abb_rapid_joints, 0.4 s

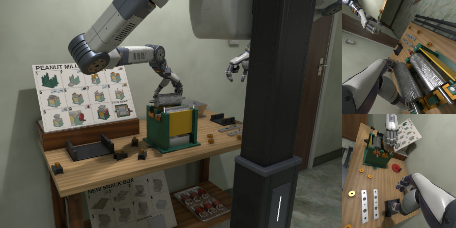R joints 16 87 -48 106 115 -34 -60, 407 -388 1048, 0 0 -100, 58 82 0, 39, tips 15 20 124, 23 73 125, 6 73 125, -10 41 66, -22 39 59. L joints 39 32 -73 108 42 -49 -29, 449 -3 998, 37 1 -93, 2 100 2, 96, tips 15 15 121, 22 -114 119, 4 -113 123, -12 -108 121, -28 -105 102. Torso joints 929. Base. Camera -586 644 1261, 81 -52 -28, -54 -84 1
T_ROB_R: MoveAbsJ [16.3,87.3,-47.9,106.1,114.5,-33.9,-60.2], vmax, fine, tool0;
T_ROB_R: g_MoveTo 38.5;
T_ROB_R: Set_thumb [15.1,19.8,124.2];
T_ROB_R: Set_index [23.4,73.2,125.2];
T_ROB_R: Set_middle [6.2,73.4,125.3];
T_ROB_R: Set_ring [-10.1,40.5,66.3];
T_ROB_R: Set_little [-21.8,39.4,59.2];
T_ROB_L: MoveAbsJ [38.7,32.5,-72.5,107.8,42.4,-48.8,-28.8], vmax, fine, tool0;
T_ROB_L: g_MoveTo 96.0;
T_ROB_L: Set_thumb [15.5,14.9,121.3];
T_ROB_L: Set_index [22.0,-114.3,119.1];
T_ROB_L: Set_middle [4.4,-113.1,123.4];
T_ROB_L: Set_ring [-12.5,-108.3,121.2];
T_ROB_L: Set_little [-27.9,-104.6,102.1];
Set_torso [928.8];
Set_base [0.0,0.0,0.0];

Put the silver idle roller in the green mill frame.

T_ROB_R: MoveAbsJ [16.1,87.5,-48.0,106.2,114.8,-33.7,-60.4], vmax, fine, tool0;
T_ROB_R: Set_thumb [15.3,19.9,124.3];
T_ROB_R: Set_ring [-10.2,40.7,65.9];
T_ROB_R: Set_little [-21.5,39.4,59.2];
T_ROB_L: MoveAbsJ [37.9,32.3,-72.9,106.7,41.7,-47.6,-29.3], vmax, fine, tool0;
T_ROB_L: Set_thumb [12.0,-4.4,124.4];
T_ROB_L: Set_index [21.0,-96.4,124.8];
T_ROB_L: Set_middle [4.8,-95.7,125.9];
T_ROB_L: Set_ring [-12.4,-108.9,120.8];
T_ROB_L: Set_little [-28.1,-106.1,101.6];
Set_base [0.0,-0.1,0.0];
